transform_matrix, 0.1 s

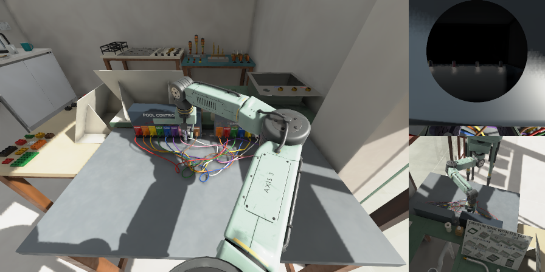R 818 91 53, 17 0 -99, 0 -100 0, 13. Base. Camera 241 2 516, 78 2 -63, 2 -100 0
matrix: 0.985 0.000 0.170 0.818 0.000 -1.000 0.002 0.091 0.170 -0.002 -0.985 0.053; gripper: 0.013
base: 0.000 0.000 0.000

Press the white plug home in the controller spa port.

matrix: 0.985 0.010 0.174 0.826 0.009 -1.000 0.003 0.091 0.174 -0.001 -0.985 0.054; gripper: 0.000
